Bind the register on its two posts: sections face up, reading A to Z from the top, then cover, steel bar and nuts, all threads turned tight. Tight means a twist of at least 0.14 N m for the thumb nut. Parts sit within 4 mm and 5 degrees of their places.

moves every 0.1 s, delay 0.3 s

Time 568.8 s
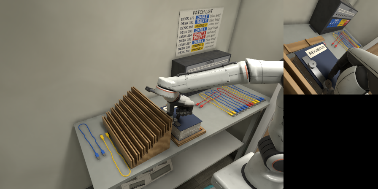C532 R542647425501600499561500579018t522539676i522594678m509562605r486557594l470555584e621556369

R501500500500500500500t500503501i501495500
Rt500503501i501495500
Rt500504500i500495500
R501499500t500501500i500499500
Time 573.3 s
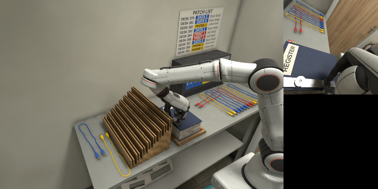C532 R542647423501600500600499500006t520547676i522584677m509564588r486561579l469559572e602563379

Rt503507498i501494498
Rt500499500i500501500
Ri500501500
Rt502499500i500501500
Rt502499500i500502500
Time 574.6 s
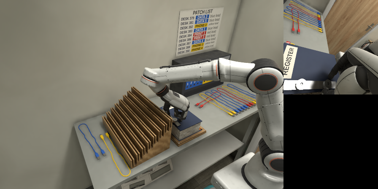C532 R542647425500600499600500498018t522539676i521594678m510562597r486558588l469556579e601564380

Rr500500503l501500502
R501498499r500500503l501500503
R501490500
R502479501500499498500i501500500
R508468504500492498500
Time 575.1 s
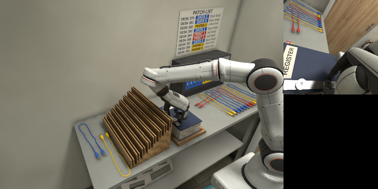C532 R542647425500600499600500498017t521540676i521594678m509561604r486558592l469556582e601564380

R514462506500485499500t500496500i500503500
R521456509500479499500t500490500i500509500
R524455511501476499500t500487500i500512500
R520464509501480500500
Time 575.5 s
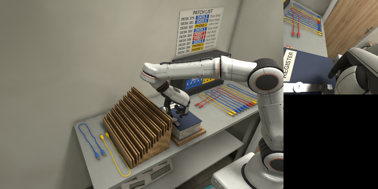C532 R543639425502600500600498504017t521540676i522594678m509562605r486558594l470556584e603563379

R514475506500486499500i499504500
R507488503500493499500
hold
R501500500501500499500
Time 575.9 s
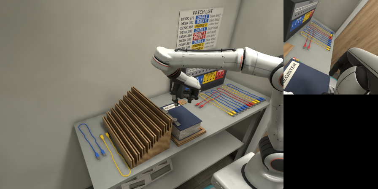C532 R552621430501600500594499534035t521527676i523606678m508562605r486558594l470556584e616558373

hold
hold
hold
hold
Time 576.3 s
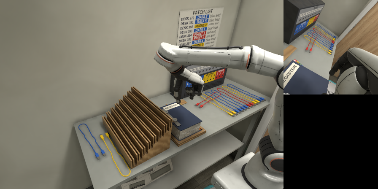C532 R553618430502600501592498540037t521526676i522607678m508562605r486558594l470556584e618557372

hold
hold
hold
hold
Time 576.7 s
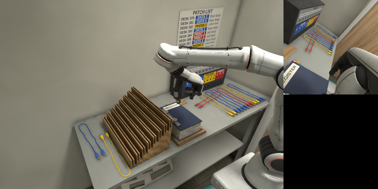C532 R553618430503600501592497540037t521526676i522607678m508562605r486558594l470556584e618557372

hold
hold
hold
hold
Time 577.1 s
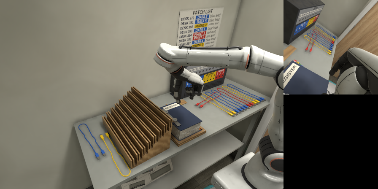C532 R553618430503600501592497540037t521526676i522607678m508562605r486558594l470556584e618557372

done
